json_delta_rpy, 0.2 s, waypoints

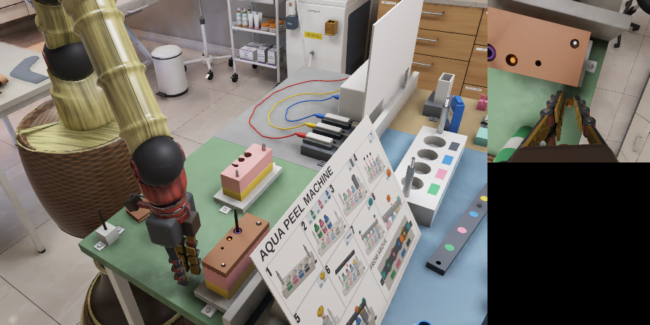R 456 -397 918, 0 1 -100, -9 -100 -1, 20. Base. Camera 743 -865 1569, -24 77 -60, 97 24 -7

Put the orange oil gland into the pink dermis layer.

{"arm": {"position": {"x": -0.1, "y": -0.3, "z": -0.5}, "grip": 0.00}, "base": {"forward": 0.1, "left": -0.1, "turn_left": 0.0}}
